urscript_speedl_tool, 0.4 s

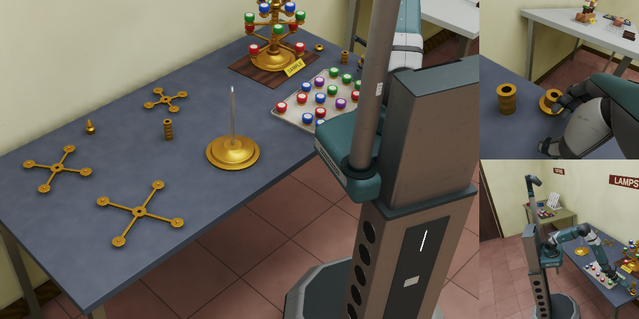R 451 1207 1901, -36 89 28, 62 0 79, 41, tips 15 19 124, 24 75 126, 6 75 125. Base. Camera 1240, 0 66 75, 100 0 0

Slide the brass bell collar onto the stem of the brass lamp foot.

speedl(in_tool([0.018, 0.013, -0.089, -0.02, 0.00, 0.03]), a=5)
rq_move(133)
set_thumb([0.000, 0.000, 0.000])
set_index([0.000, 0.000, 0.000])
set_middle([0.000, 0.000, 0.000])
set_base([0.000, 0.000, 0.000])
